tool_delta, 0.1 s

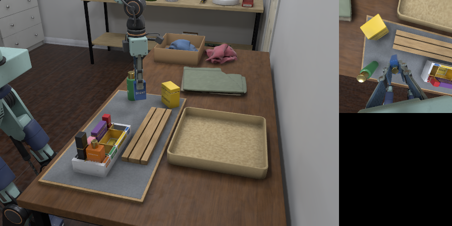R -108 496 1066, 1 100 0, 25 0 -97, 22. Camera 1420, 1 51 86, 100 -2 0

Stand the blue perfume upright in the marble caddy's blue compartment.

R468550476500499518495
